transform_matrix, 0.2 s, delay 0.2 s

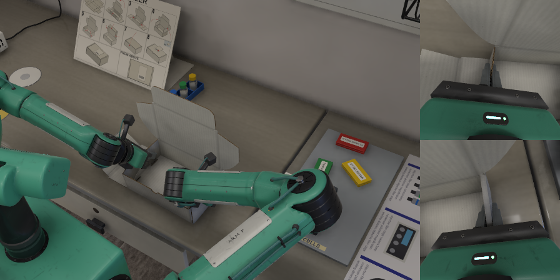R 536 -46 29, 60 3 -80, 4 -100 -1, 11. L 546 187 36, 71 -4 -71, -6 -100 0, 2. Base. Camera -154 -634 1177, 53 45 -72, 60 -80 -5
right matrix: 0.797 0.036 0.604 0.536 0.025 -0.999 0.027 -0.046 0.604 -0.006 -0.797 0.029; gripper: 0.011
left matrix: 0.705 -0.060 0.707 0.546 -0.043 -0.998 -0.043 0.187 0.708 0.000 -0.706 0.036; gripper: 0.002
base: 0.000 0.000 0.000

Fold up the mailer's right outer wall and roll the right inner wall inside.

right matrix: 0.798 0.036 0.602 0.540 0.025 -0.999 0.027 -0.045 0.602 -0.006 -0.798 0.027; gripper: 0.009
left matrix: 0.706 -0.060 0.705 0.550 -0.042 -0.998 -0.043 0.187 0.707 0.001 -0.708 0.034; gripper: 0.000
base: 0.000 0.000 0.001
